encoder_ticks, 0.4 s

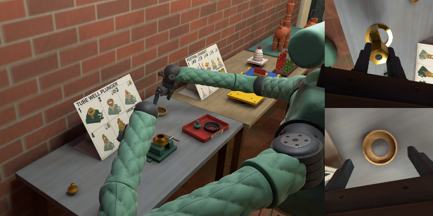R joints 47 55 -45 95 -126 85 46, 856 -487 92, 31 -10 -94, -30 -95 0, 104. L joints 76 59 -73 133 71 -92 132, 631 226 241, 31 -1 -95, 83 -48 27, 29. Torso joints 683. Camera 79 1105 1008, 38 -79 -48, -89 -45 2
2587,2679,1537,3131,616,3018,2567,104,2917,2720,1218,3560,2856,997,3554,29,683

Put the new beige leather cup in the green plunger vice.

2594,2666,1530,3107,600,3005,2554,104,2918,2721,1219,3563,2856,996,3556,0,683
